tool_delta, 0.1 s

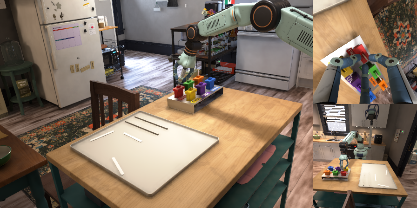R 90 430 1267, -30 92 25, 20 -19 96, 22, tips 0 -19 146, 16 10 146, -16 10 147. Base. Camera 574, -3 40 92, 100 6 0

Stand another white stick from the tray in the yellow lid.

R493496510501498500499t500500500i500501500m499501500 B500500500
